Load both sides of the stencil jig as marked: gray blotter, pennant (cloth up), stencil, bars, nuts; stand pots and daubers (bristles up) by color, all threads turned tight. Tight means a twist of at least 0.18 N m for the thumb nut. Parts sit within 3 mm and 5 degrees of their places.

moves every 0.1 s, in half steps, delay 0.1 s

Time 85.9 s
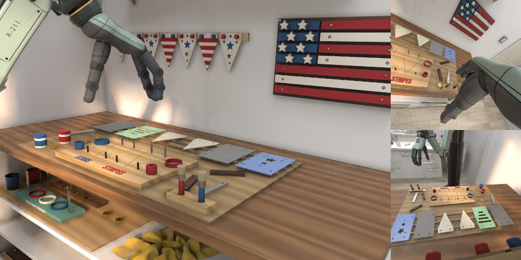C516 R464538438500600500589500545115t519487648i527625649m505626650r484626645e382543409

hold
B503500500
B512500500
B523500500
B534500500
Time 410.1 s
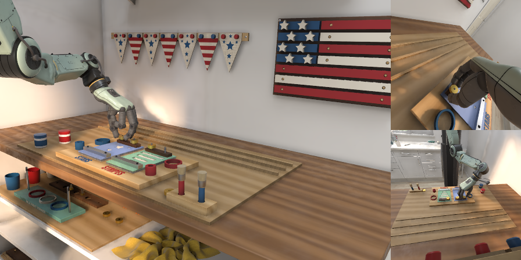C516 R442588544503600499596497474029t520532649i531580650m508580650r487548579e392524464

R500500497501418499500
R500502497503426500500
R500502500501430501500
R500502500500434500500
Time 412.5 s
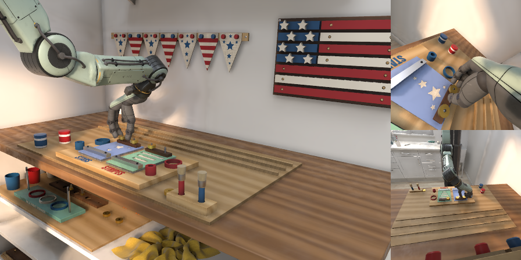C516 R442588543498600503412497547029t520532649i531580650m508580650r487548579e420516466

R500500500497444500500t500506500i500495500m500495500
R500500500497450500500t500505500i500495500m500495500
R500500500499454499500t499500500i500495500m500495500
R500500500499462499500i499500500m500495500
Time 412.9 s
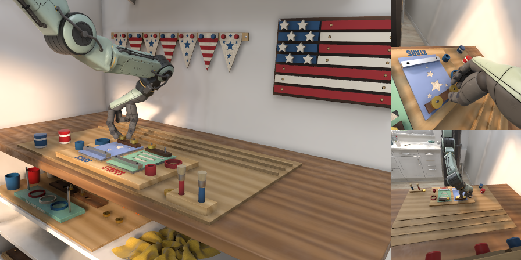C516 R442588543497600501400497509020t520536649i531576650m508574650r487548579e426504480

R500500500497478500500t500506498i499498499m500499499
R500500500499500499500t501513497i499495498m500498498r500500497
R501500499500526500500t501514496i499494498m500497498r500500496
R500498497500542500500t501512497
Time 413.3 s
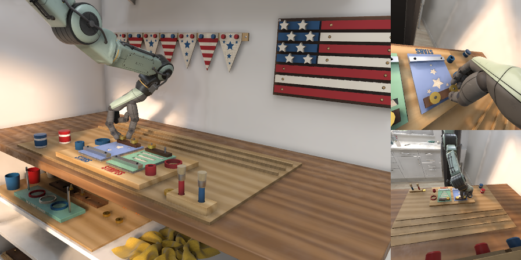C516 R442588544498600500400498508017t519538648i531575650m508573649r487549577e427503481

R499498499500548500500t502513496i499493498m500495498r500500497
R499498499500552500500t503514496i499492498m500494498r500500497
R499500499500560500500t503515496r500500497
R497500497503568500500r500501497
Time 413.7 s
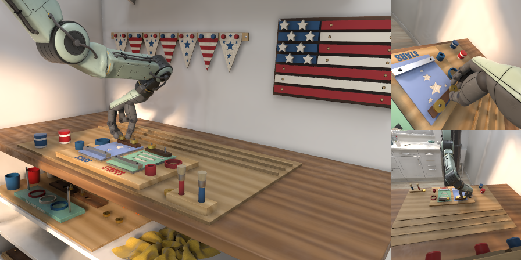C516 R442588543498600500411498546017t519538648i531575650m508573649r487549573e420515468

R497498497503574500500t503515496r500501497
R497500497501578499500
R496500499500580500500r500501497
R496498499501576499500
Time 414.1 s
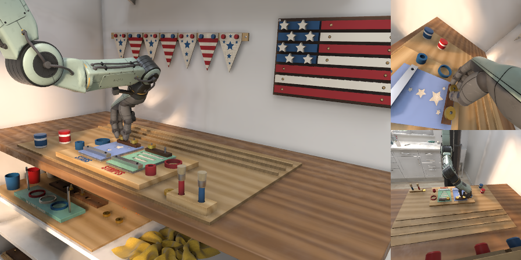C516 R442588543499600502451498587017t519538649i531575650m508573650r487550569e408526452

R497500500501570499500
R497500500503568500500t504515496r500502499
R497498500501562499500
R497498500501556499500
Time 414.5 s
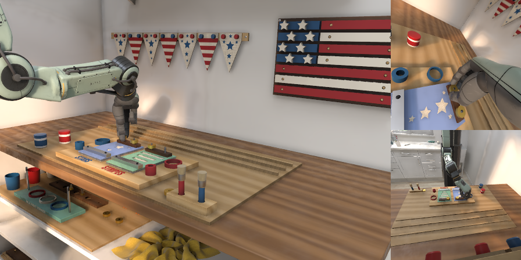C516 R442588543500600503499497600017t519538649i531575650m508573650r487552567e397531441

R496500501501554499500
R496500501501554499500
R496500501500552500500
R497498503500552500500
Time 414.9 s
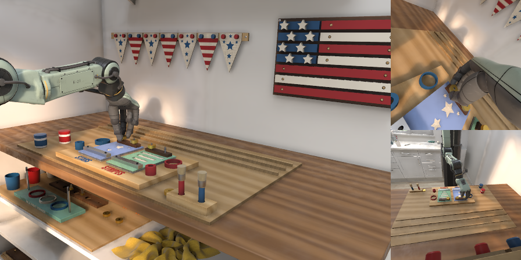C516 R442588543501600503539497592017t519538649i531575650m508573650r487552567e392532437

R497500503499552499500
R497500503500550497500
R497500503501550499500
R499498501501552499500
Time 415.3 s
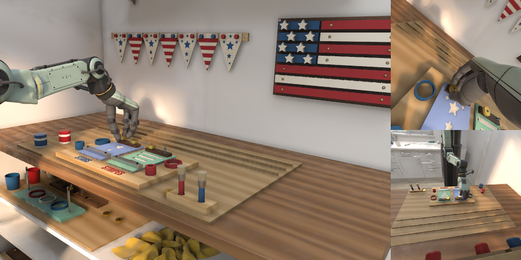C516 R442588543502600502570497571017t519538649i531575650m508573650r487552567e390532437

R499498501500554500500
R499500504499556499500
R499500504499562499500t504514496i498491497m499494497
R499498504500566500500
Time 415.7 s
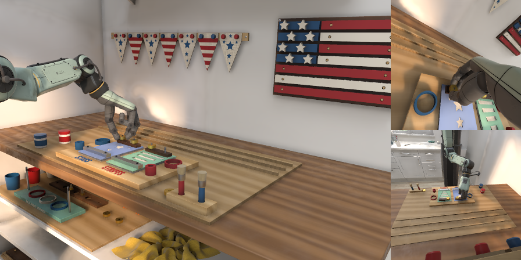C516 R441588543503600501594497535017t520539649i531575650m508573650r487552567e390531445

R500498503500570500500
R500498503499576499500
R500498506499580499500
R501498504499580499500
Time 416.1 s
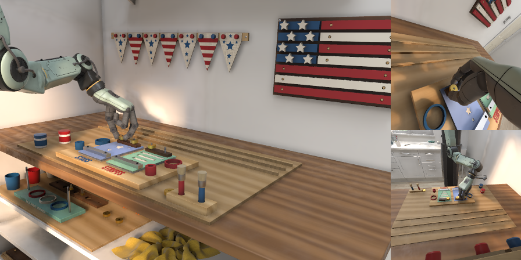C516 R441588543503600500598497479016t521538649i531575650m507572649r487552567e392525461

R501498504497578500500
R501498504499576501500
R503498503500568500500t501514495
R503498503500560500500
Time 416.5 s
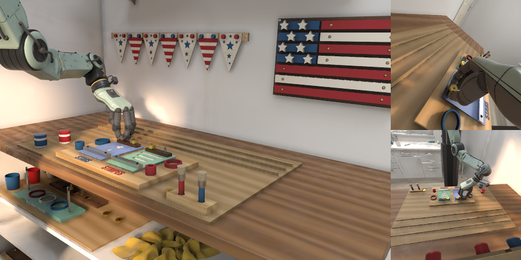C516 R441588543503600499572497430016t520538649i531575650m507572649r487552567e396514480

R503498503499556501500
R501496501499550501500t502509498i499494499m500497499
R503496500499534501500t501502500i500499500m500499500
R503496500499518501500t501500500i500501500m500501500
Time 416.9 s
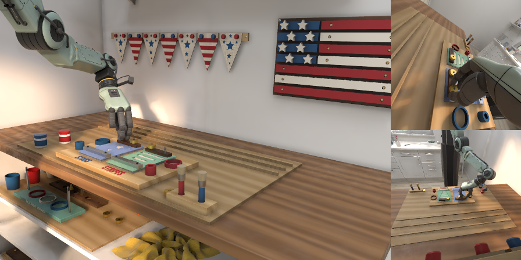C516 R442588544502600497543497410018t520537649i531575650m507573649r487552567e402503493

R500498500t501500500
R500498500500502500500t501500500i500501500
Rt501500500i500501500m500501500
Rt501497500i500504500m500504500
Rt501496500
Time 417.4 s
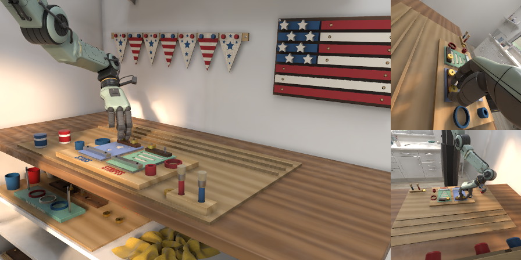C516 R442588544502600497540497409021t520536649i531577650m507575649r487552567e403501494

Ri500502500
Rt500499500m500502500r500498505
R500500500500484500500t499500500m501502500r500496508
R500500500500462500500r500497508
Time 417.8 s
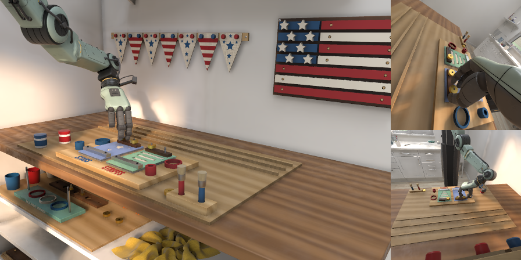C516 R442588544502600497542497409028t520532649i531580650m507579649r487551570e402503493

R499500499501452499500r500499506
R499500499501450499500r500500504
R499502499500442500500r500500503
R499502499500430500500
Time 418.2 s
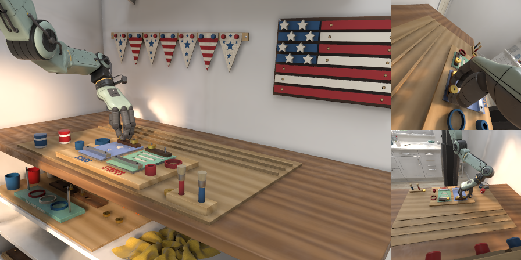C516 R442588544502600498572497430029t520532649i531580650m508580649r487548578e396515479

R500502497501424499500
R500500497501420499500
R500500497501418499500
R500500497501420499500
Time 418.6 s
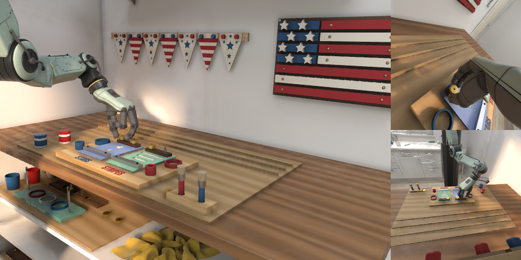C516 R442588544503600499598497482029t520532649i531580650m508580649r487548580e391527458

R500502500501424499500
R500502500501428499500
R501500499501434501500
R501500499501440501500
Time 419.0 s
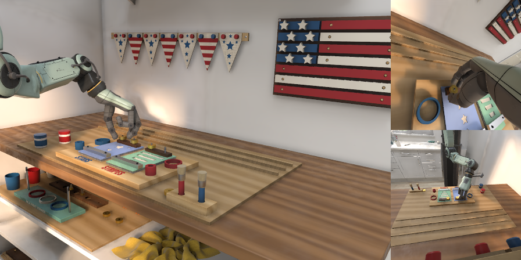C516 R442588543504600501593496538029t520532649i531580650m508580649r487548580e390531443

R500502500503444500500
R500502500503446500500
R501500499501450501500
R503500500501450501500
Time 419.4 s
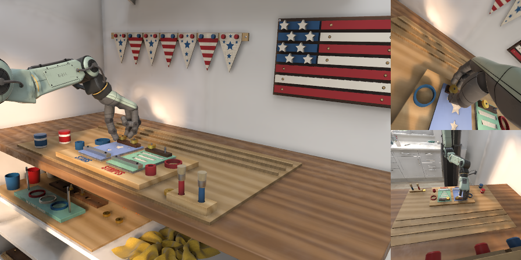C516 R442588543503600502569496573029t520532649i531580650m508580649r487548580e390532436

R500502500500450500500
R501502499500450500500
R503500500501450501500
R503500500501450501500
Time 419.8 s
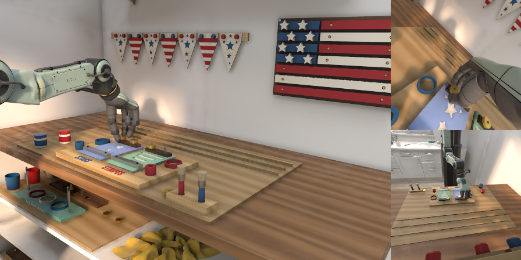C516 R442588543502600503536496593029t520532649i531580650m508580649r487548580e392532437

R501500501500448500500
R501500501499446501500
R501500499499442501500
R501500499500438500500
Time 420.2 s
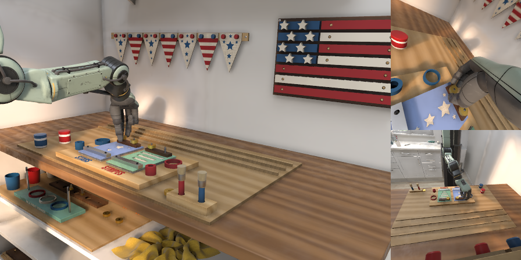C516 R442588543500600504497496600029t520532649i531580650m508580649r487548580e398530442

R503500500499436499500
R503500500497430500500
R501500501499424501500
R501500501499422501500
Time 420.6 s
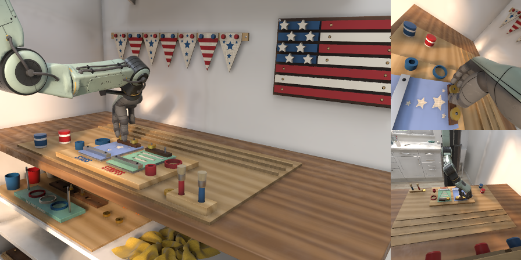C516 R442588543500600503448497585029t520532649i531580650m508580649r487548580e410525453

R501500501497424500500
R500498500497426500500
R500498500497432500500t500504500i500496500m500498501
R500500500499442499500t500506500i500494500m500496501
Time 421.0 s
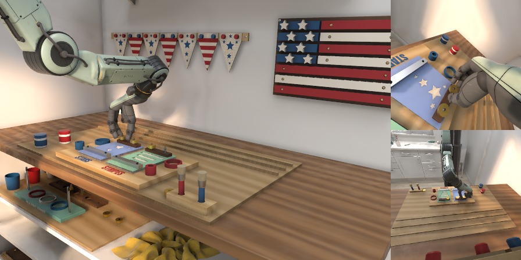C516 R442588543498600503410497544028t520532649i531580650m508580649r487548580e421514469

R500500500499448499500i500494500m500495500
R500500500497450500500t500505500i500499500m500494500
R501500501497458500500t499500500m500494500
R500500500500478500500t500505499i499496499m500498499
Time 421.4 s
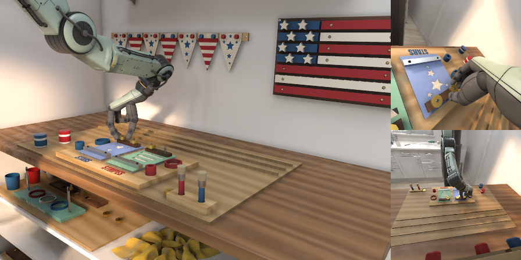C516 R442588543498600501400498506019t520537649i531576650m508575651r487548580e428501482

R500500500500500500500t500509497i499493498m500497497r500500497
R501500499500524500500t500511496m500497497r500500496
R500498497500542500500t500512496m500496498
R499498499500548500500t501511497r500500497
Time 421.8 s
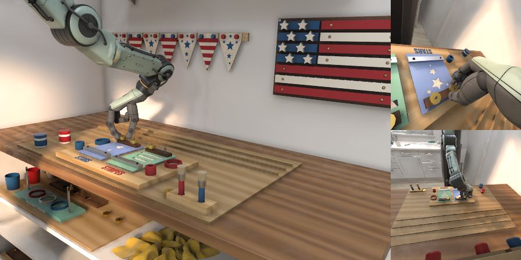C516 R442589543498600501401497512017t519538648i531574650m508575649r487548576e425507477

R499498499500552500500m500495498r500500497
R499498499500560500500t503513497i499494498m500494498r500500497
R499500499500568500500t503514496i499493498r500501497
R499498499503574500500t504515496m499494498r500501497
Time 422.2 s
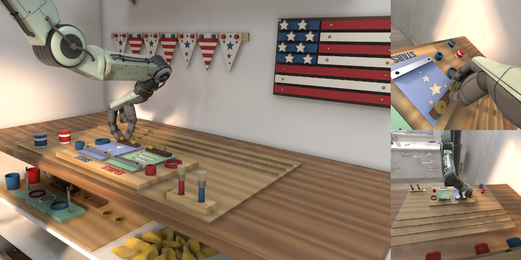C516 R442589543498600501415498552017t518538648i531574650m508574649r487549573e418519463

R499498499503578500500i498493498r500501497
R497500500501580499500r500501497
R497500500501576499500
R497498500501568499500
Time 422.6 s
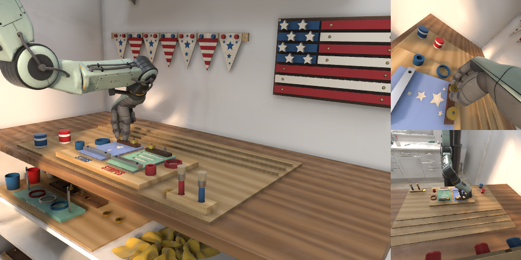C516 R442589543499600503458497591016t519538648i531574650m507574649r487550569e404528448

R499500501501564499500r500502499
R499500501501562499500
R499498501501558499500
R499498501501554499500
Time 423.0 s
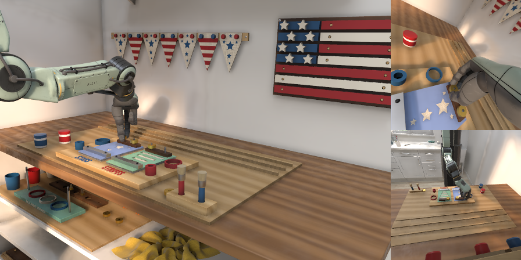C516 R442588543500600503505497600016t519538648i531574650m507574649r487552567e395531439

R499498501501552499500
R499500501500552500500
R499500501500550500500
R499500501500550497500
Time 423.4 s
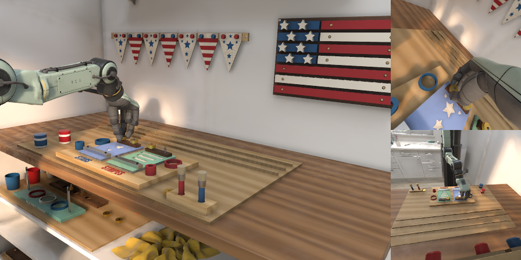C516 R442589543501600503544497590016t519538648i531574650m507574649r487552567e391532436

R499500501500550497500
R500498503499550499500
R500498503499552499500
R500498503500554500500
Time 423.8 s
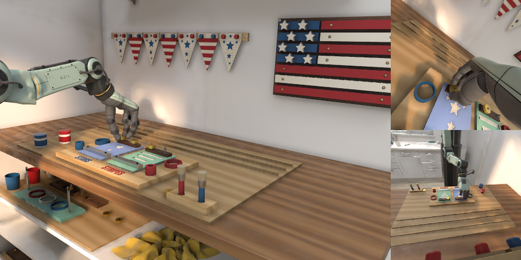C516 R442588543502600503574497567016t519538648i531574650m507574649r487552567e390532438

R500498503500556500500
R500498503499560499500
R500498503499566499500
R501498504499570499500
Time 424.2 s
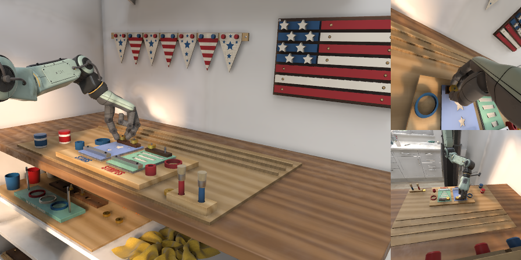C516 R441589543503600502596497528016t519538648i531574650m507574649r487552567e390530447

R501498504497574500500
R501498504497580500500
R503498503499580501500
R503498503499580501500
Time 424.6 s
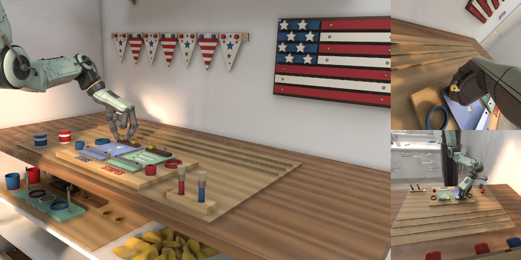C516 R441589543503600501596497471016t519538648i531574650m507574649r487552567e393523466

R503498503497578500500
R501498501497568500500
R501498501499560501500
R504498501499556501500
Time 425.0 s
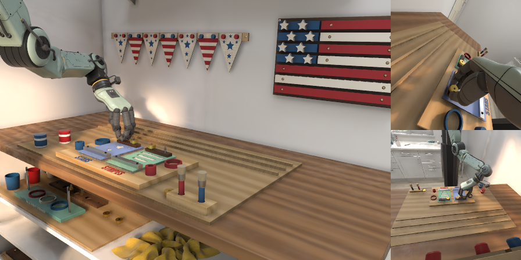C516 R441589544503600499567497426016t519538648i531574650m507574649r487552567e398511484

R503498500499548501500t503509498i499495499m500497499
R503496500499532501500t501502500i500499500m500499500
R503496500499516501500t500499500i500501500m500501500
hold
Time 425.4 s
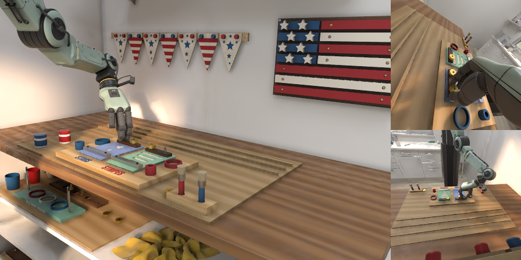C516 R442588544503600498542497409018t518537649i531574650m507574650r487552567e403502493

R500498500t501500500i500501500m500501500
Rt501500500i500502500m500501500
Rt501497500i500504500m500504500
Rt501495500i500504500m500506500r500498505
